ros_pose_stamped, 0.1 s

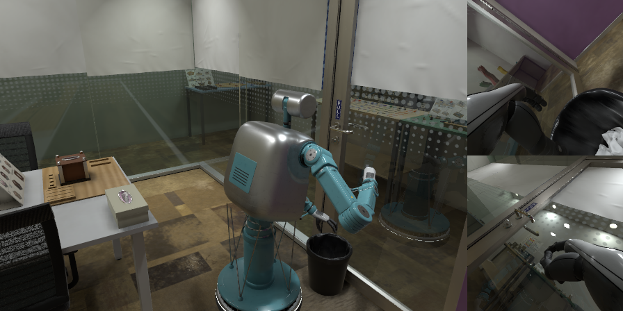R 503 -234 831, 68 45 -57, 48 32 82, 0, tips 33 78 94, 29 110 121, 6 40 64. L 506 4 405, 32 -18 -93, -38 87 -30, 80, tips 15 1 124, 21 -94 125, 4 -94 126. Base. Camera -866 -1213 1517, 48 81 -34, 86 -52 -2
right_pose: {position: {x: 0.5030, y: -0.2337, z: 0.8314}, orientation: {x: 0.421, y: 0.781, z: 0.406, w: 0.219}}
right_gripper: {position: 0.0000}
right_thumb: {thumb_x: 0.0327, thumb_y: 0.0781, thumb_z: 0.0945}
right_index: {index_x: 0.0286, index_y: 0.1098, index_z: 0.1210}
right_middle: {middle_x: 0.0056, middle_y: 0.0405, middle_z: 0.0640}
left_pose: {position: {x: 0.5060, y: 0.0041, z: 0.4053}, orientation: {x: -0.218, y: 0.958, z: -0.123, w: 0.141}}
left_gripper: {position: 0.0801}
left_thumb: {thumb_x: 0.0152, thumb_y: 0.0008, thumb_z: 0.1243}
left_index: {index_x: 0.0212, index_y: -0.0944, index_z: 0.1255}
left_middle: {middle_x: 0.0042, middle_y: -0.0940, middle_z: 0.1257}
base: {forward: 0.0000, left: 0.0000, turn_left: 0.000}

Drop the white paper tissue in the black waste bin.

right_pose: {position: {x: 0.5029, y: -0.2333, z: 0.8316}, orientation: {x: 0.421, y: 0.781, z: 0.406, w: 0.219}}
right_thumb: {thumb_x: 0.0329, thumb_y: 0.0787, thumb_z: 0.0943}
right_index: {index_x: 0.0279, index_y: 0.1090, index_z: 0.1218}
right_middle: {middle_x: 0.0056, middle_y: 0.0405, middle_z: 0.0639}
left_pose: {position: {x: 0.5000, y: 0.0164, z: 0.4428}, orientation: {x: -0.215, y: 0.958, z: -0.128, w: 0.140}}
left_gripper: {position: 0.0803}
left_thumb: {thumb_x: 0.0152, thumb_y: 0.0010, thumb_z: 0.1243}
left_index: {index_x: 0.0208, index_y: -0.0941, index_z: 0.1258}
left_middle: {middle_x: 0.0043, middle_y: -0.0942, middle_z: 0.1257}
base: {forward: 0.0002, left: 0.0000, turn_left: 0.000}
